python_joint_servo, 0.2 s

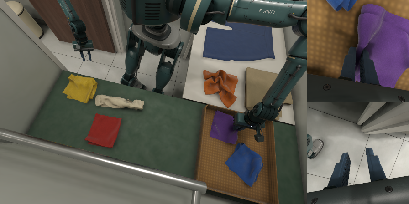R joints 25 86 -89 124 14 -35 34, 239 -355 737, 31 7 -95, 69 -70 17, 29. L joints 9 107 -63 94 102 -33 4, 240 634 833, 7 12 -99, 24 -97 -10, 9. Torso joints 420. Base. Camera 575 290 1530, -33 -13 -93, -48 88 5
right.servo_j([0.430, 1.504, -1.554, 2.166, 0.236, -0.607, 0.591])
right.gripper.move(0.029)
left.servo_j([0.165, 1.866, -1.095, 1.640, 1.779, -0.571, 0.069])
left.gripper.move(0.009)
torso.move(0.420)
base.move(0.000, 0.000, 0.000)

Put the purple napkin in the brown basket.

left.servo_j([0.171, 1.866, -1.110, 1.621, 1.798, -0.563, 0.039])
left.gripper.move(0.006)
